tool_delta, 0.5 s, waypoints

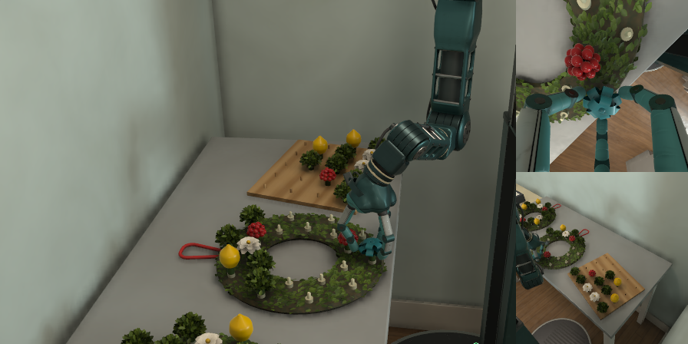R 189 784 1177, 1 100 -7, 99 -2 -11, 56, tips 0 -36 152, 31 18 153, -31 18 153. Base. Camera 1695, -3 45 89, 100 7 0

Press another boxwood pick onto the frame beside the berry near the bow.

R544470458500501516506t500497500i503501500m497502500 B500500500
